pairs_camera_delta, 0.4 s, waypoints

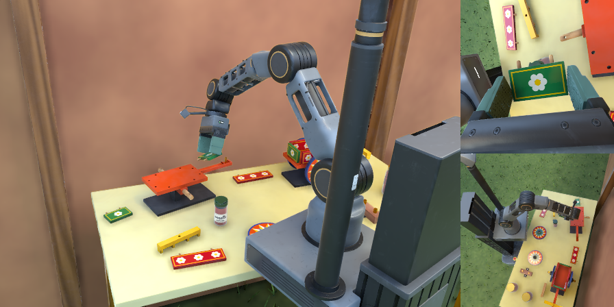R -66 -12 1383, -19 98 -7, -47 -3 88, 79. Base. Camera 1585, 4 -90 -44

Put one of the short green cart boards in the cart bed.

position x=-51 y=+6 z=+7 rotation rx=+12.3 ry=-7.1 rz=-22.8 grip=-10 | base forward=+0 left=+0 turn_left=+0.0
